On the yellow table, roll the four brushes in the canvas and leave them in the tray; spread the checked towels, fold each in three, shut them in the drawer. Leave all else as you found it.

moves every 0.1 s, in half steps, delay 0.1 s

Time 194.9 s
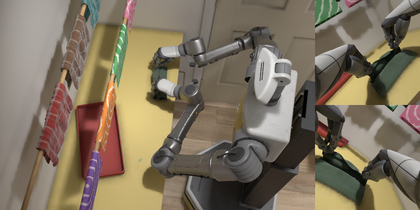C562 R506903520452588499412452497000t517544636i526554636m507554636r489552631e635879544 L505904483460588526579548462000t517456635i525448635m508446636r489449631e515883379

R535512494500498518500t504533485 L533510492508504515500t504470486e507510496
R534514494500498518500t504533485 L533514492508506515500t504470486e511512493
R532516495500498516500t504533485 L529516493508506515500t504470486e509512494
R530518495497498515500t504533485 L527518493507504513500t504470486e511510495
R528520495499498515500t504533485 L525520494507504513500t504470486e512512497
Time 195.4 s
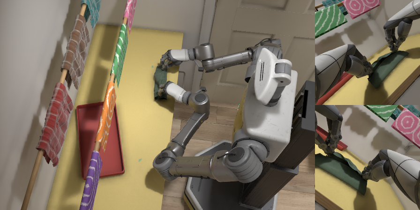C562 R514906518439580498421439496000t517544636i526554636m507554636r489552631e649887531 L513906482449579534570561463000t517456635i525448635m508446636r489449631e517886377

R524520496499498513500t504533485 L523518494506504509500t504470486e510510498
R518516496500498510500t504533485 L518516496506502507500t504470486
R510508498t504533485 L510508498t504470486
Rt504533485 Lt504470486
Rt504533485 Lt504470486
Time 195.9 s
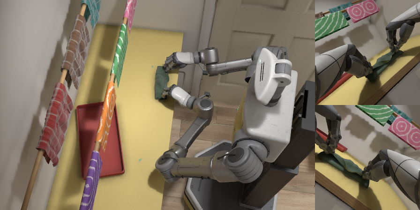C562 R518910518433574496426433495000t517544636i526553636m507554636r489552631e656891522 L517910482445574538566567464000t517456635i525448635m508446636r489449631e519889377

Rt504533485 Lt504470486
Rt504533485 Lt504470486
Rt504533485 Lt504470486
Rt504533485 Lt504470486
R503500497t504533485 L503500497500500502500t504470486
R505502497499500502500t504533485 L505502497501500504500t504470486
R510504498499500504500t504533485 L509504496503500505500t504470486
R514504497t504533485 L512506497503500505500t504470486
R514506497501500504500t504533485 L514508497504500507500t504470486
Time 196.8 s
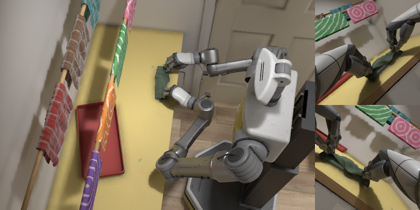C562 R519911518432573496427432496000t517544636i526553636m507554636r489552631e658891521 L518911482444573539564568465000t517456635i525448635m508446636r489449631e520889377

R514508497t504533485 L514510497504500507500t504470486
R514510499500500502500t504533485 L511510495t504470486
R512508499t504533485 L511510495t504470486
R510508498t504533485 L509508496t504470486
R508506498t504533485 L508506498t504470486
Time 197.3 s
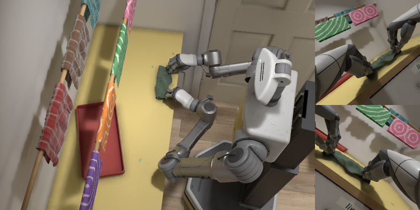C562 R522913518431572496428431495000t517544636i526553636m507554636r489552631e661892517 L521913481441570540561572467000t517456635i525448635m508446636r489449631e522891377

Rt504533485 Lt504470486
R502500500t504533485 Lt504470486
Rt504533485 Lt504470486
R501498498t504533485 Lt504470486
Rt504533485 Lt504470486
Rt504533485 Lt504470486
